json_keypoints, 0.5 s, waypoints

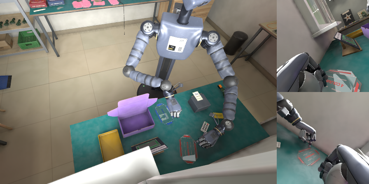R 581 79 917, 29 27 -92, 79 47 39, 0, tips 21 44 80, 17 48 125, 6 44 75, -10 41 66, -22 39 60. L 711 235 849, 27 -47 -84, -70 51 -51, 0, tips 22 -44 80, 18 -48 125, 6 -44 74, -10 -40 66, -22 -39 60. Base. Camera 1010 -158 1784, -54 -5 -84, -18 98 6
{"right": {"points": [546.6, 46.5, 1027.5, 573.2, 74.4, 913.4, 589.0, 83.9, 921.2], "thumb": [20.9, 44.1, 80.4], "index": [17.3, 48.2, 124.7], "middle": [6.1, 43.7, 74.5], "ring": [-10.2, 40.7, 66.0], "little": [-22.2, 38.7, 59.8]}, "left": {"points": [678.8, 291.1, 950.0, 704.0, 240.0, 844.0, 717.9, 229.8, 854.1], "thumb": [21.5, -43.7, 80.5], "index": [17.7, -47.6, 124.5], "middle": [5.8, -43.7, 74.4], "ring": [-9.9, -40.5, 66.2], "little": [-22.2, -38.7, 59.8]}, "base": [0.0, 0.0, 0.000]}

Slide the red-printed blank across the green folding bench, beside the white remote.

{"right": {"points": [540.2, 84.3, 943.9, 568.8, 114.0, 830.8, 584.8, 122.8, 838.9], "thumb": [21.4, 44.1, 80.5], "index": [17.4, 47.9, 125.0], "middle": [6.1, 43.5, 74.8], "ring": [-10.3, 40.7, 65.9], "little": [-22.5, 39.0, 59.2]}, "left": {"points": [700.3, 278.0, 912.6, 733.2, 226.5, 808.8, 748.1, 218.5, 819.5], "thumb": [21.5, -43.9, 80.6], "index": [17.2, -48.4, 124.4], "middle": [5.8, -43.7, 74.3], "ring": [-9.9, -40.7, 66.6], "little": [-22.5, -39.0, 59.2]}, "base": [0.0, 0.0, 0.001]}
